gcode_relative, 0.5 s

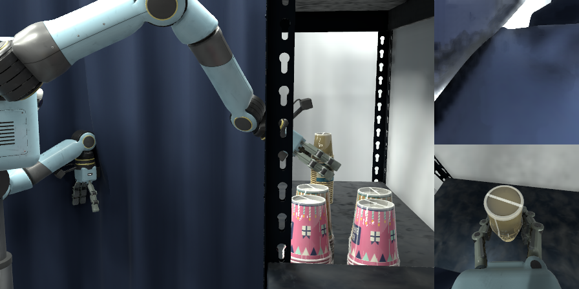R 605 -590 1235, 69 -45 -57, -55 -83 0, 48. L 388 241 1002, 0 0 -100, 0 -100 0, 104. Camera -315 -1301 1461, 63 76 -15, 77 -64 0

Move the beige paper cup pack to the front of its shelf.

T1 G91 G1 X-52.5 Y15.9 Z-12.6 A0.0 B0.2 C0.9 S42.9
T2 G91 G1 X-0.3 Y-0.2 Z0.1 A0.0 B0.0 C0.0 S104.0
